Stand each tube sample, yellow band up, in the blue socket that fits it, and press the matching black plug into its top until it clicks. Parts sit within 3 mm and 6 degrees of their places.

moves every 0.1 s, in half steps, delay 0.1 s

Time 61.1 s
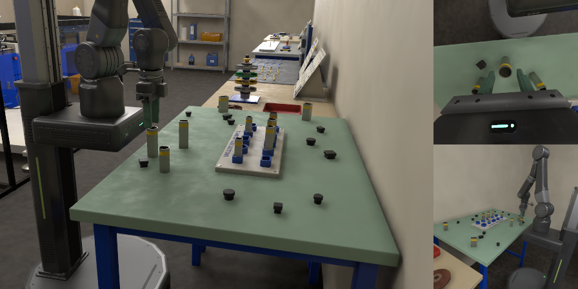C519 R454585523500600500520500598048e433440554

R500542500
R499522502
R499506502
hold
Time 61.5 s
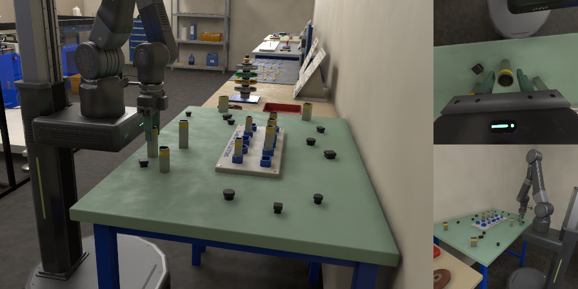C519 R454592523500600500520500598048e444445547

hold
R500500500500500500460
R500500500500500500460
R499500502500500500460
hold
R499498502500500500462
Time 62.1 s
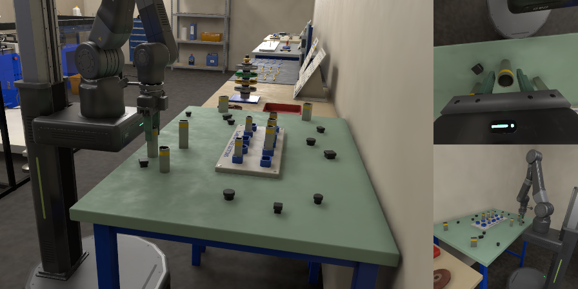C519 R454592523500600500520500598038e445445547

hold
R500496500
R500476500
R501452503
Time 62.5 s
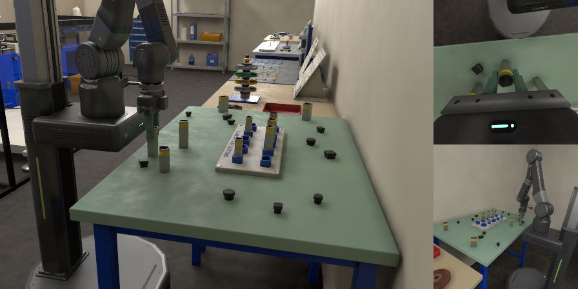C519 R454592523500600500520500598032e444445547

R512428509
R526416516
R547418529
R566430540
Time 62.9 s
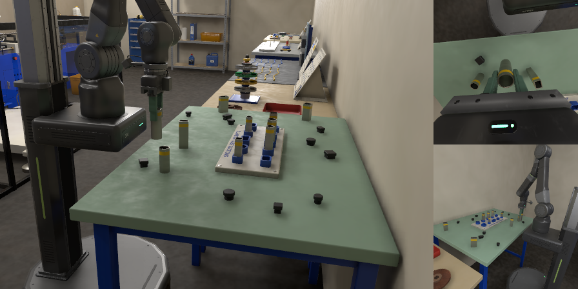C519 R460574526500600500520500598032e425437561

R582450548
R590466551
R595482553
R596492556
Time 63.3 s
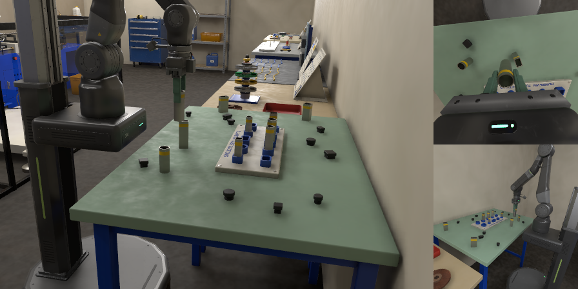C519 R475566536500600500520500598032e423436565

R596498558
R596500558
R596500556
R596500556
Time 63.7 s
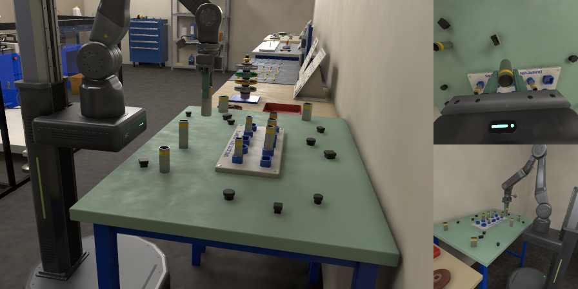C519 R498565549500600500520500598032e438440568

R596502556
R595502555
R595500555
R594500557
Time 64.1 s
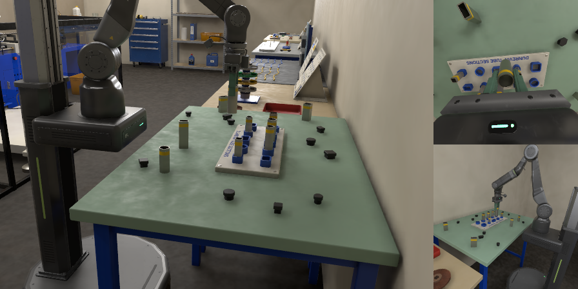C519 R519566561500600500520500598032e451445573

R594502557
R593504554
R591512554
R587522552
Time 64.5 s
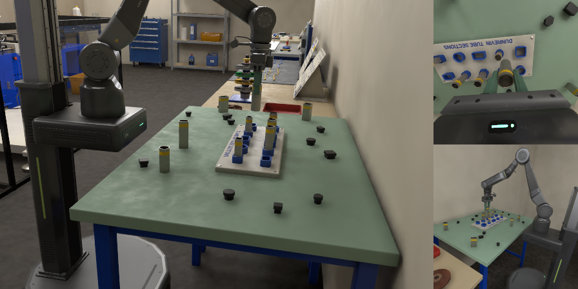C519 R539567573500600500520500598032e465453579

R575540544
R557552535
R533554519
R514544508
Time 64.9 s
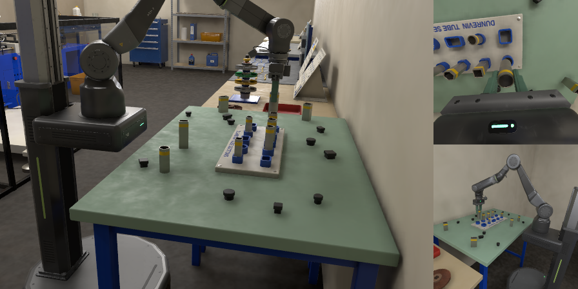C519 R552576581500600500520500598032e475462583

R502524501
hold
hold
hold
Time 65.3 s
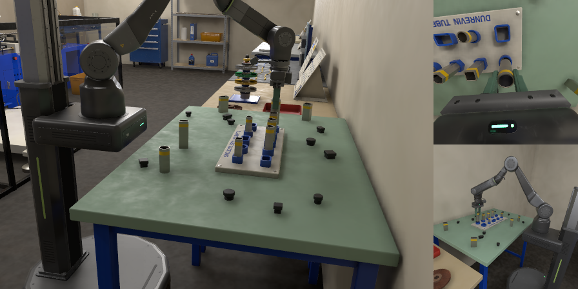C519 R553581582500600500520500598032e479465584

hold
hold
hold
R496496499
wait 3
R497506497
R497512497
R498516499
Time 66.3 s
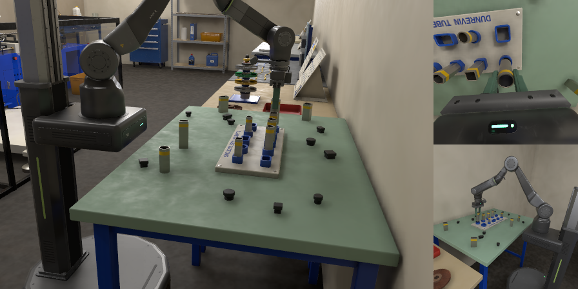C519 R552582581500600500520500598032e480466584

R498516499
R498522499
R496528499
R496518499
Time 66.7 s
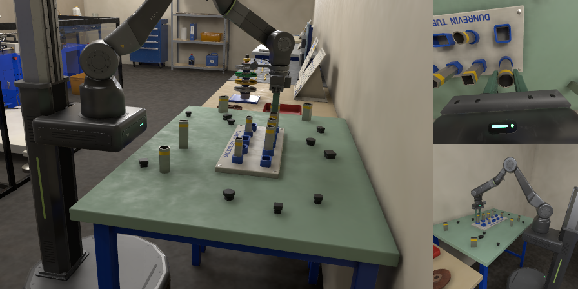C519 R553586581500600500520500598032e481467584

hold
hold
R498498499500500500516
hold
hold
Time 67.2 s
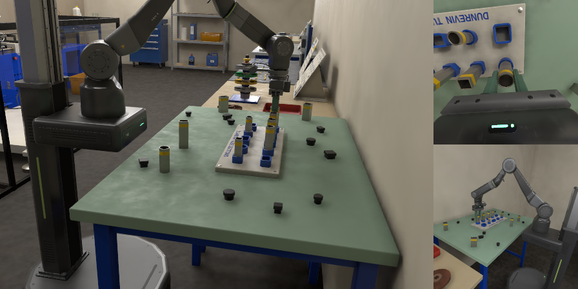C519 R552588581500600501520499598032e482468584

hold
hold
hold
R498494499
R498476499
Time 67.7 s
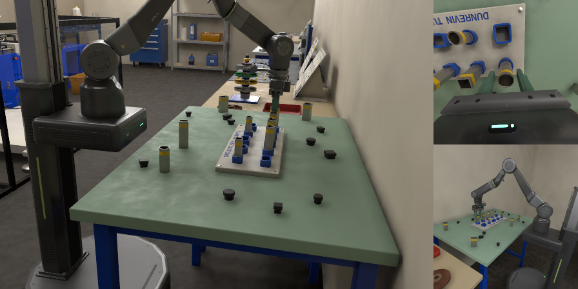C519 R553588581500600500520500598048e482468584

R498454499
R501428503499504497500
R510418512498508495500
R533442543498512495500
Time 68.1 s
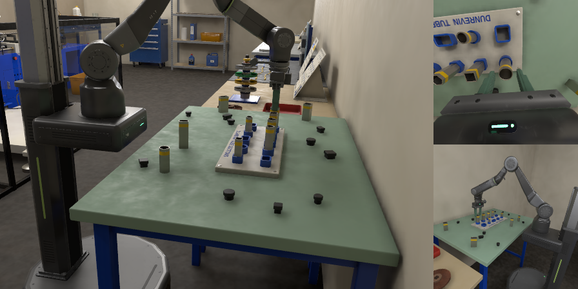C519 R553577582501600500522500597048e476463584

R555478570498514495500
R564498584497514492500
R564500586497514492500
R562498585497514492500
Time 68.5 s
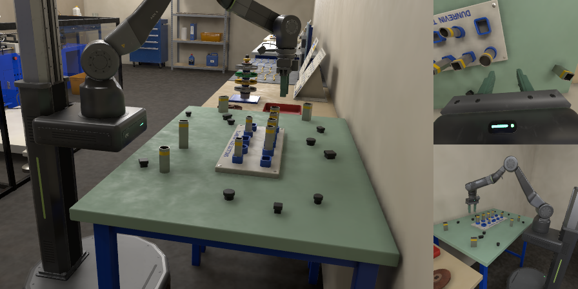C519 R563572595505600498531501595048e480467591

R564500584498516493500
R564504584499516491500
R565508582497514490500
R563516582497514492500
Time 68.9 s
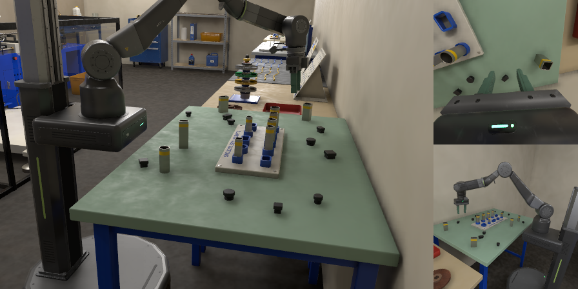C519 R577572613510599495541501591048e487479601

R561526581498514493500
R554536572498514493500
R546542560498512493500
R531542542498508493500
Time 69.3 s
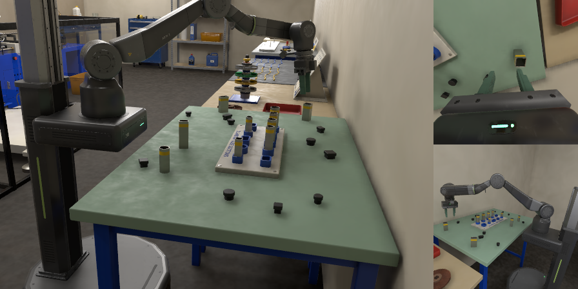C519 R590578631514599491551501586048e495500612

R519536522498506495500
R507520509500504496500
hold
hold
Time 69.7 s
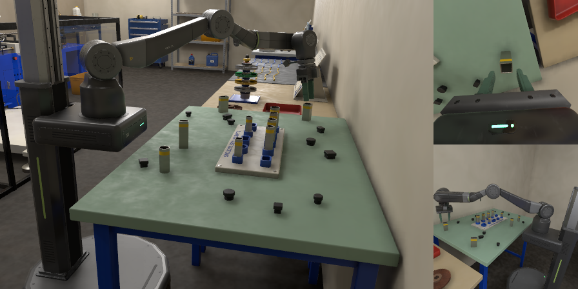C519 R595586637516598489555501583048e498514617

hold
R499524497500502500500
R500550500
R500556500500502500500
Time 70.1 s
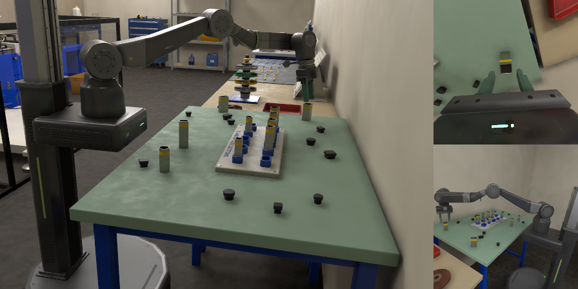C519 R595587637517598489556500583048e498514617

R498540499
R497520497
hold
hold
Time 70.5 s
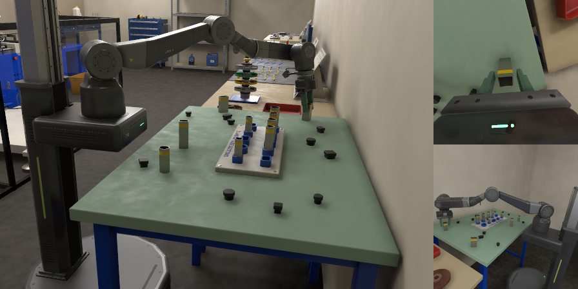C519 R596597637516598488557500582048e499520618

hold
R496496499500500500460
R496496499500500500460
R498498499500500500460
R498498499500500500463
hold
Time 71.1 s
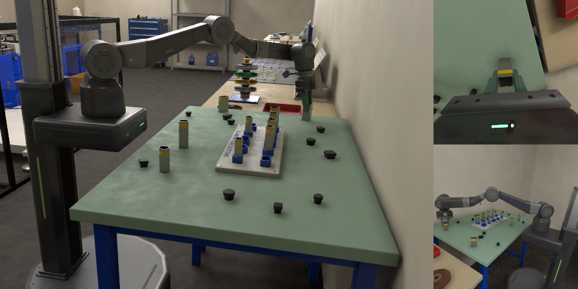C519 R596597637516598488557500582030e499520618

hold
R493490495
R486474491500498500500
R472458477501494498500
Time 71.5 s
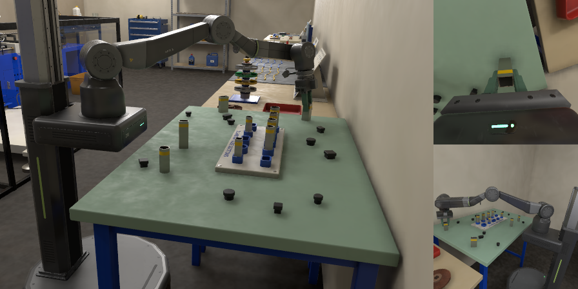C519 R595595636516598488556501583030e499516617

R452454458500490500500
R433460445500488500500
R424468437500486500500
R419474433500486500500
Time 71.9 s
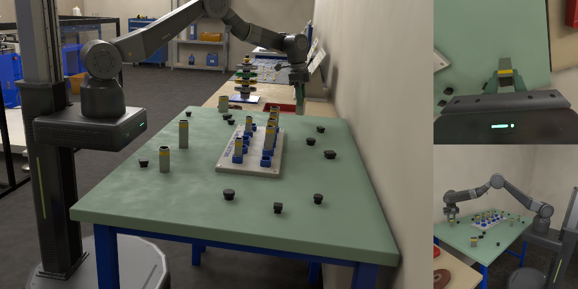C519 R583587626518598490549500587030e491490611

R419480433499486502500
R418484435499486502500
R419488433499486502500
R417490432500486500500
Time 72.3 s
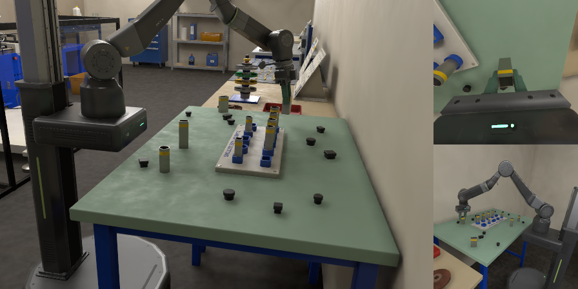C519 R568584614519598492540500592030e483476604

R417494432500486500500
R417496432499486502500
R419498433499486502500
R422500436500486500500
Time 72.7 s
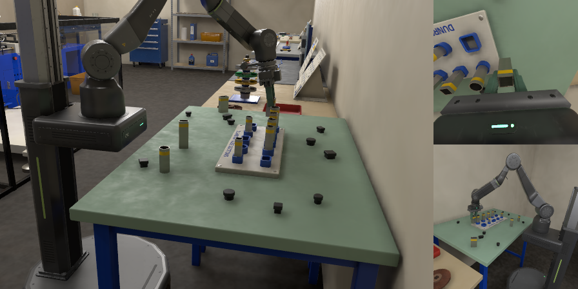C519 R548584597519598494529500596030e472461594

R425502439500488500500
R436504448499490502500
R453506461499492502500
R471506476
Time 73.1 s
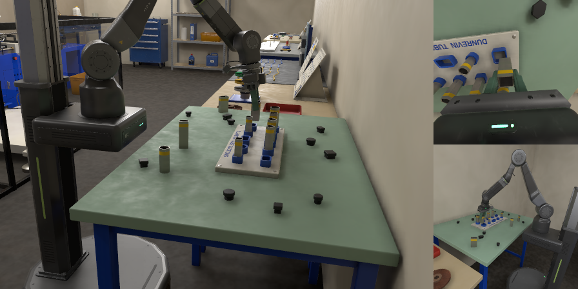C519 R535585586519598496521500598030e466455588

R486502491500498500500
hold
R498498499
hold
R498502499
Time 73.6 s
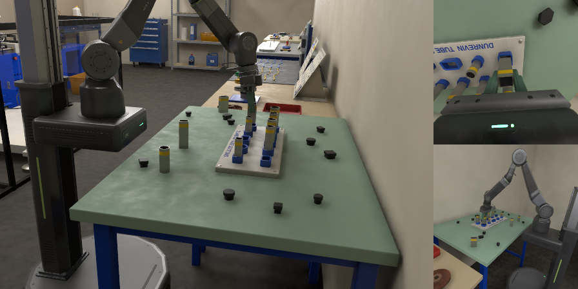C519 R534586585519598496520500598030e466455588

R500510500
R500514500
R498514499
R498518499
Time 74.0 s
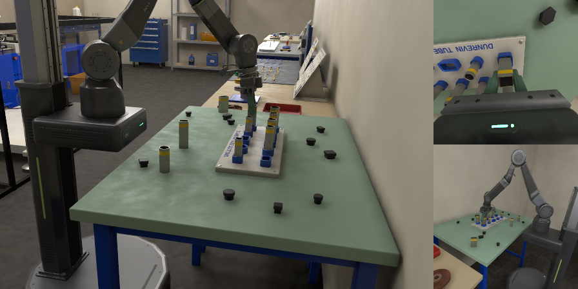C519 R534588585519598496520500598030e468457588

R498528499
R498524499
hold
hold
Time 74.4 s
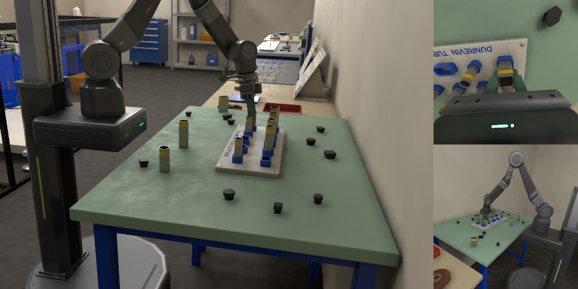C519 R534593585519598496520500598030e471459589

R498500499500500500526
hold
hold
hold
hold
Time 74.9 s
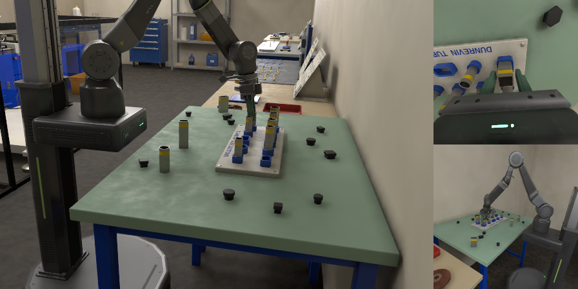C519 R534593585519598496520500598056e471459589

hold
R498494499
R498476499
R496452499
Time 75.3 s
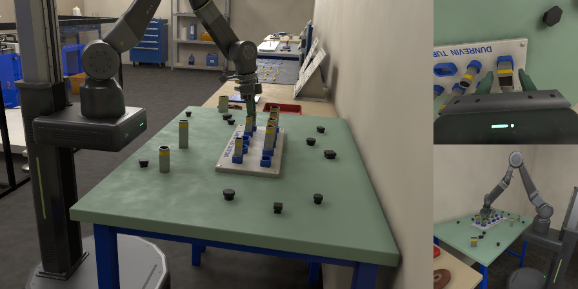C519 R534591585519598496520500598056e470458589

R496426500502508501500
R495414509503516503500
R486428536502522505500
R475454565502526505500
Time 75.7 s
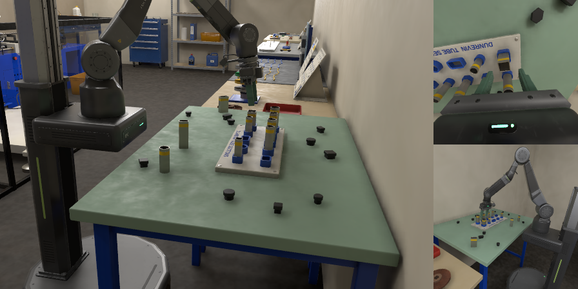C519 R533577587518598496528499596056e462452587

R470478589504528506500
R467492599504528506500
R466500601504528506500
R465500602505528504500
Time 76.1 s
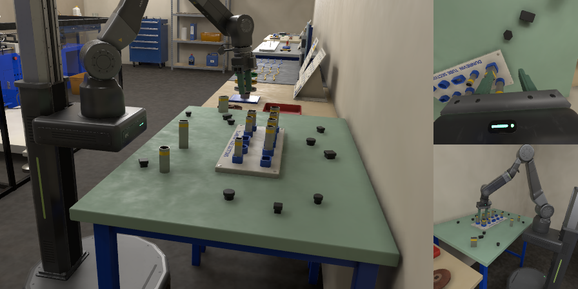C519 R527573606512599495547499588056e455450594

R465500602507528505500
R464500600506528507500
R464504600506530507500
R466508601504530506500
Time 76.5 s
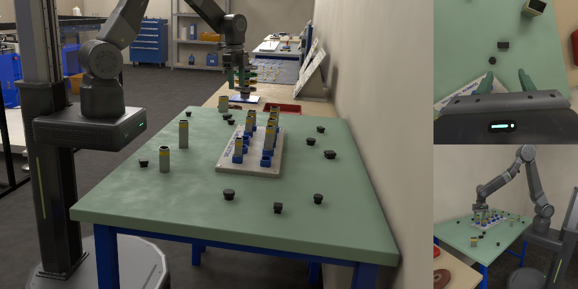C519 R520573628508600496565498576056e453452603

R467514599504528506500
R468522595506526507500
R469532587507526505500
R473540575505524504500
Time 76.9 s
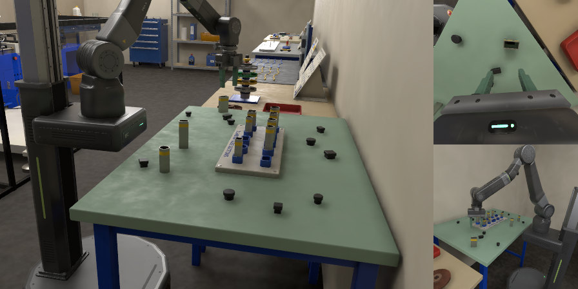C519 R512579652502600498581499559056e452457617

R480540552503520503500
R488534532503514503500
R493518512
R497506503502502501500
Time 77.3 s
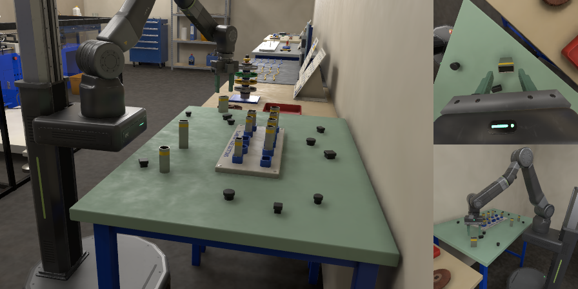C519 R509586660500600499587500550056e454462623

hold
hold
R501524498
R500550500500502500500
R498556499
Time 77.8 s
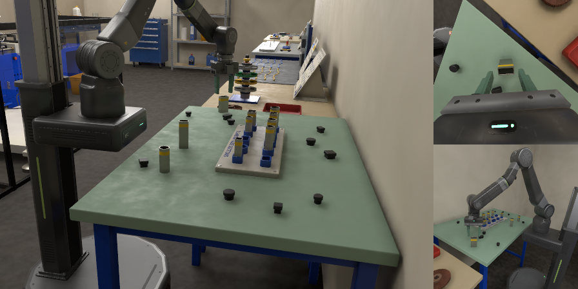C519 R509588660500600500587500550056e455463624

R498540499
R497520497
R499506497
hold
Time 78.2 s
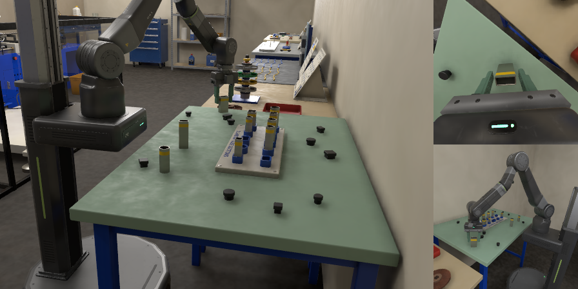C519 R509597660500600500587500549056e458468628

hold
R498498499501500498460
R498498499501500498460
R498498499500500500460
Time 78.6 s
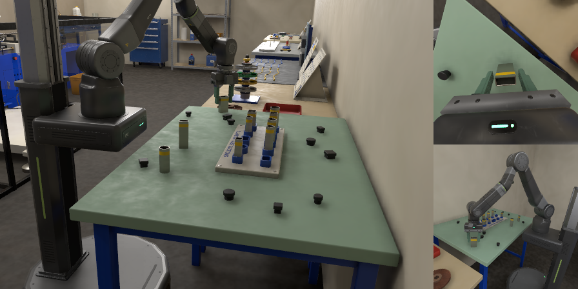C519 R509597660500600500587500549056e458468628

R499498497
hold
hold
hold
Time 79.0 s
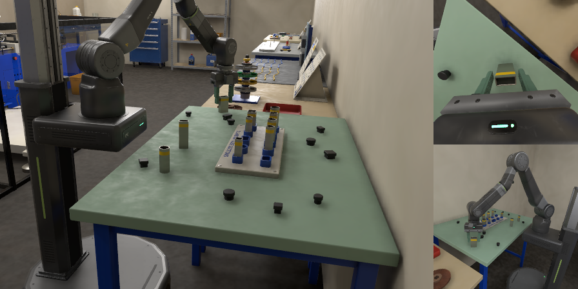C519 R509597660500600500587500549056e458468628

hold
R498498499500500500460
R498498499500500500490
R499496497500500500490
R499478491500498500490
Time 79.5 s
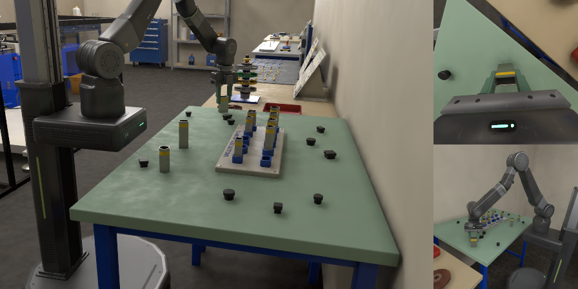C519 R509597660500600500587500549040e458468628

R500458483500494500500
R502440460500490500500
R506434440500486500500
R508434422500482500500
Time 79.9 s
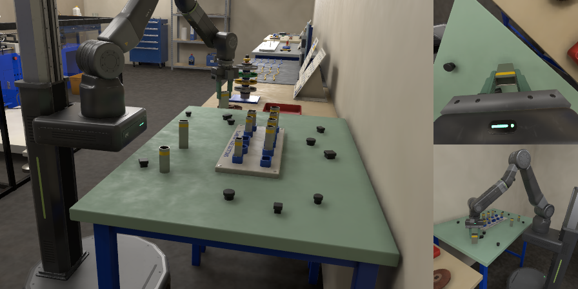C519 R510588654500600500585500553040e455461620

R510440412500480500500
R510450405500480500500
R512458402500480500500
R513468398500480500500
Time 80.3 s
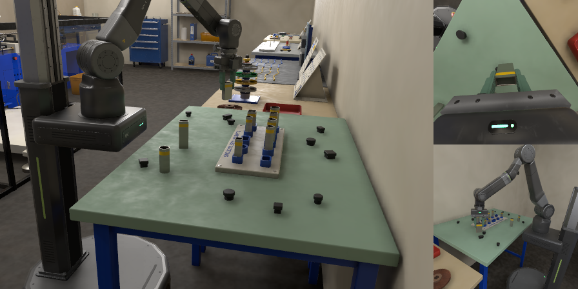C519 R512577638500600500577500564040e452454609

R512474395498480499500
R512480395498480499500
R513484394498480499500
R511490391500480500500
